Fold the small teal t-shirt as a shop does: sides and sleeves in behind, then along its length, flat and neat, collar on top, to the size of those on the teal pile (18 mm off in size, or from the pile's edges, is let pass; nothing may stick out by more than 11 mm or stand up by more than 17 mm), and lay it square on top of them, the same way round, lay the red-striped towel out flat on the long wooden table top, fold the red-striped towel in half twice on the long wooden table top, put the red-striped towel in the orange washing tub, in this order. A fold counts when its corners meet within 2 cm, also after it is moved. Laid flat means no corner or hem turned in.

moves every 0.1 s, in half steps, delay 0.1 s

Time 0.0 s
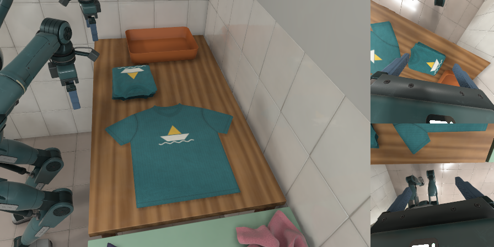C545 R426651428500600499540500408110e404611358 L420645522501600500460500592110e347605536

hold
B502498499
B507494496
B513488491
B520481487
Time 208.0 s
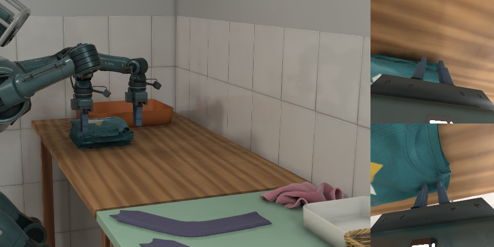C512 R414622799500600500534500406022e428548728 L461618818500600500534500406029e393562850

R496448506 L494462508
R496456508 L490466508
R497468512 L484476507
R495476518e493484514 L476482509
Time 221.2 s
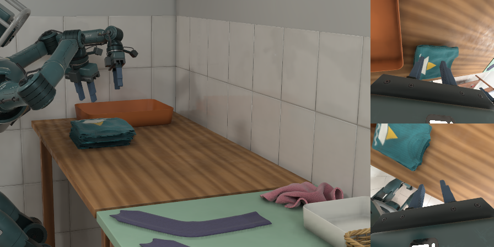C512 R424587761515594531587503451039e402565677 L439589857513593465532463413040e363550902

B500497500
B500496500
B500495500
B499494500
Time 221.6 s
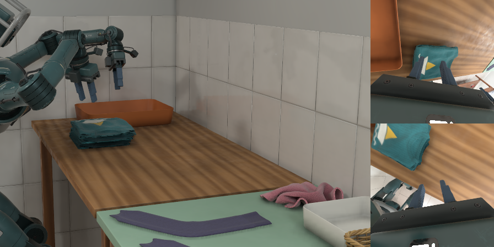C512 R425587760515594531587503451039e403565676 L440589856513593465532463413040e363550901

B499493500
B499492500
B500490500
B500489500
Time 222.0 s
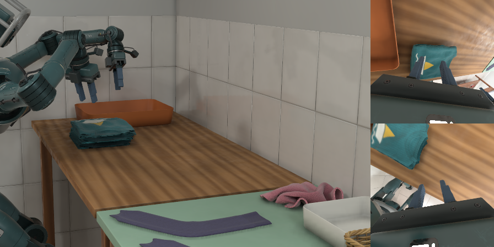C512 R426586757515594531587503451039e404565673 L440589853513593465532463413040e364550898

B499489500
B499488500
B499487500
B499485500
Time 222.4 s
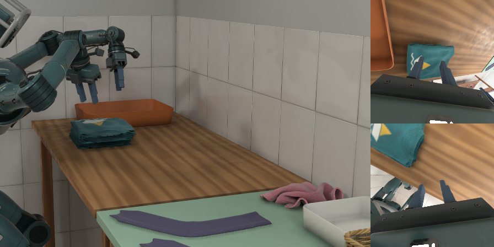C512 R427586752515594531587502451039e405565669 L442589848513593465532463413040e365550894

B499484499
B499483499
B499482500
B499481500
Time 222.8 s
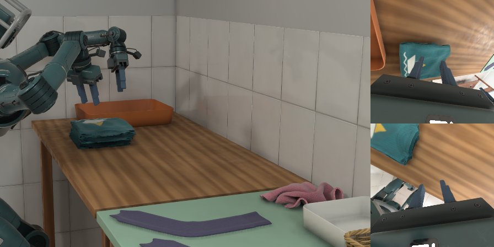C512 R429587746515594531587503450039e407565662 L444589841513593465532463413040e367550887

B499481500
B499480500
B498478500
B498477500
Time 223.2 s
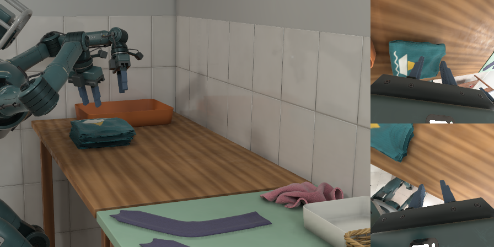C512 R432586738515594531587503451039e409565654 L447589834513593465532463413040e370550880

B498476500
B499476500
B499475499
B499474499
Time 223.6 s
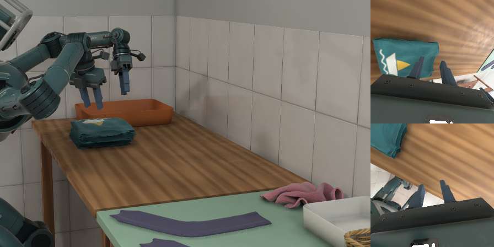C512 R435587728515594531587503451039e412565645 L450589824513593465532463413040e373550870

B498473500
B498472500
R500500500 B498471500
B498470500
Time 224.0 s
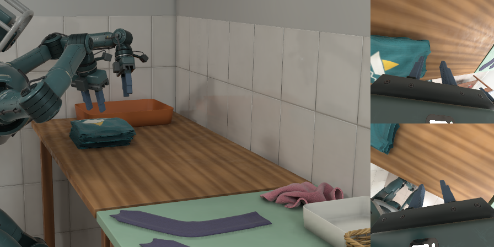C512 R438586717515594531587503450039e415565634 L453589812513593465532463413040e376550859

B498470500
B498469499
B498468499
B498467500
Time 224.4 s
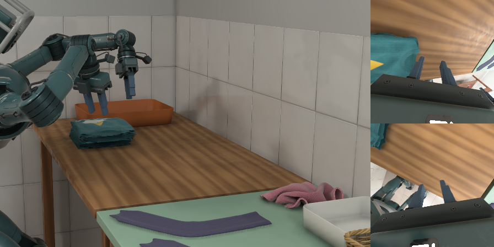C512 R442586704515594531587503450039e419565622 L457589800513593465532463413040e380550847

B498467500
B498466500
B498465499
B498464499
